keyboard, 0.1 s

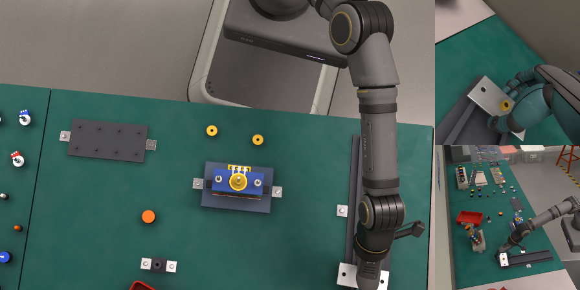R 273 1322 14, 7 100 -3, -19 -1 -98, 41, tips 13 12 105, 18 65 106, 3 66 105. Base. Camera 1344, -1 98 21, 100 1 0

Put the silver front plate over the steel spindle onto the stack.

> r1 w1 x16 thumb 1 1 0
